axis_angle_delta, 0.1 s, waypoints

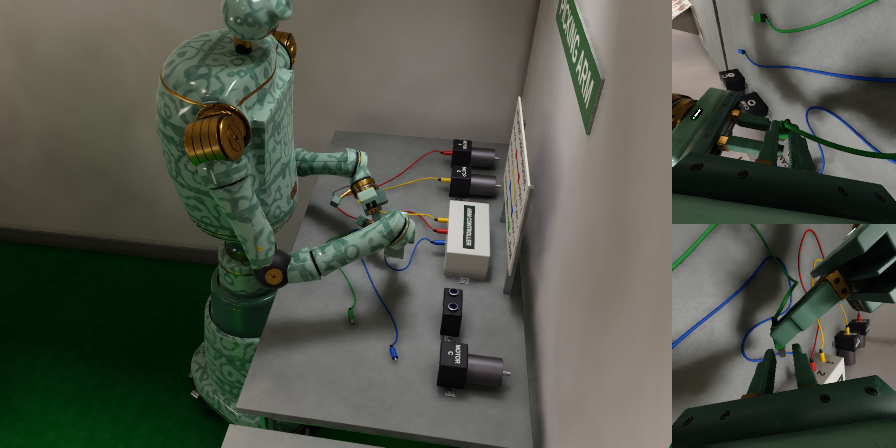R 432 -49 895, -2 70 -71, 0 71 70, 24. L 398 -40 897, 51 -60 -61, -2 70 -71, 14. Base. Camera 522 -1309 1932, -15 77 -62, 98 19 -1

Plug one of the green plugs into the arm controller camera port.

right position: 0.3 -1.7 1.3; rotation: -0.93 0.37 -0.02 0.5
left position: 0.0 0.0 0.1; rotation: -0.04 -0.74 -0.67 0.7; gripper: 0.0
base: 0.0 0.0 0.0
